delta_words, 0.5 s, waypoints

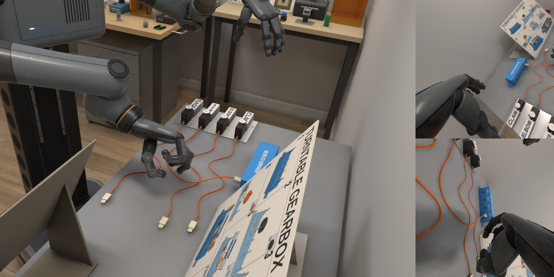R -36 509 619, 29 76 -58, 94 -14 30, 12, tips 17 26 108, 26 66 110, 6 44 75, -13 40 67. L 148 320 961, 0 100 0, -71 0 71, 96, tips 17 13 122, 29 -106 123, 6 -107 125, -18 -107 121. Base. Camera 564, 4 55 84, 100 -8 0

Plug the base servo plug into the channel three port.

R left 111 down 5 near 26 cw 34 tipright 1t500499500i500499500m500500499r500501499 L right 0 tipaway 0 B500500500
